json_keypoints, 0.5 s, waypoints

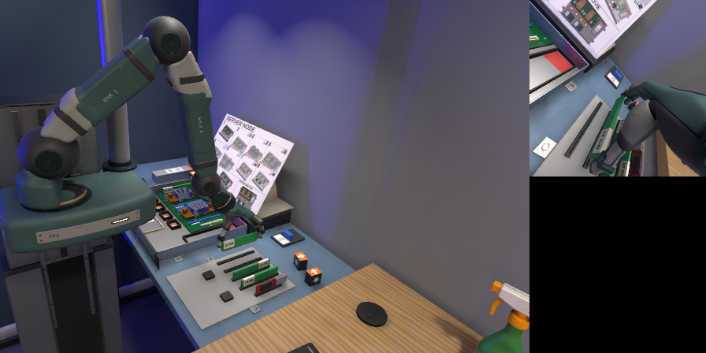R 149 448 934, 13 0 -99, 4 100 0, 96, tips 15 -22 117, 21 117 118, 4 110 121. Base. Camera 891 -85 1548, -71 58 -40, 60 80 9
{"arm": {"points": [133.4, 448.1, 1053.3, 146.2, 389.8, 934.1, 151.1, 505.7, 934.4], "thumb": [14.8, -22.3, 117.3], "index": [21.4, 117.1, 118.2], "middle": [4.1, 109.7, 121.1]}, "base": [0.0, 0.0, 0.000]}

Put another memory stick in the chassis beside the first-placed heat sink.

{"arm": {"points": [132.4, 448.0, 1053.6, 145.5, 389.7, 934.5, 150.5, 505.6, 934.8], "thumb": [14.8, -14.3, 119.3], "index": [20.3, 98.4, 124.9], "middle": [4.1, 109.9, 121.1]}, "base": [-121.2, -0.6, 0.011]}
